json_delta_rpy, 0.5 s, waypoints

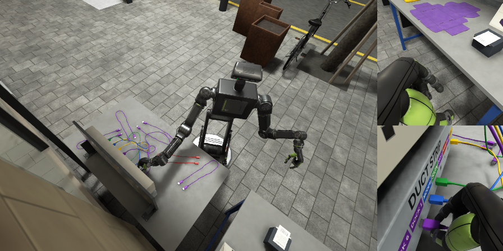R 579 -601 57, 50 -35 -79, -58 -81 0, 2, tips 14 36 124, 15 61 125, 7 45 63, -10 43 56, -22 42 51. L 396 453 178, 39 -45 -80, -75 -67 1, 18, tips 15 -23 124, 15 -70 125, 6 -43 74, -10 -41 66, -22 -39 60. Base. Camera 984 -277 1310, -57 -2 -82, -15 99 8

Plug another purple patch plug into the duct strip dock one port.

{"right": {"position": {"x": -3.4, "y": 0.6, "z": -1.3}, "rotation": {"roll": -0.7, "pitch": -1.5, "yaw": 0.9}, "grip": 0.07, "thumb": {"thumb_x": 0.2, "thumb_y": -3.5, "thumb_z": 0.2}, "index": {"index_x": 1.1, "index_y": 3.8, "index_z": 0.3}, "middle": {"middle_x": 0.0, "middle_y": 0.0, "middle_z": 0.1}, "ring": {"ring_x": -0.1, "ring_y": 0.3, "ring_z": -0.4}, "little": {"little_x": 0.4, "little_y": 0.0, "little_z": 0.1}}, "left": {"position": {"x": 0.5, "y": -0.3, "z": 0.0}, "grip": 0.20, "thumb": {"thumb_x": 0.1, "thumb_y": 0.3, "thumb_z": -0.1}, "index": {"index_x": 0.1, "index_y": -0.4, "index_z": 0.1}, "middle": {"middle_x": 0.0, "middle_y": 0.0, "middle_z": -0.2}, "ring": {"ring_x": 0.0, "ring_y": 0.0, "ring_z": 0.2}, "little": {"little_x": 0.6, "little_y": -0.1, "little_z": -0.6}}, "base": {"forward": 0.1, "left": -0.1, "turn_left": 0.0}}
